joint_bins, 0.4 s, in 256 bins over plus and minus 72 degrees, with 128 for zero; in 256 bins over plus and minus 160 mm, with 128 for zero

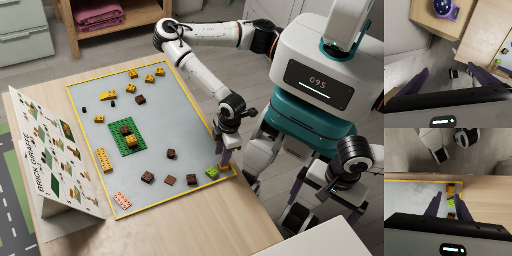R joints 100 46 -111 130 -94 76 -61, 332 -169 66, 0 -1 -100, 59 81 -1, 42. L joints 113 36 -91 89 -72 103 -125, 475 180 285, 0 0 -100, 0 -100 0, 128. Torso joints 327. Base. Camera 1082 162 1193, -54 -33 -77, -58 81 6

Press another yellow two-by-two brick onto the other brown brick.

126 124 127 128 125 127 129 83 128 128 128 128 128 128 128 255 128 128 128 128
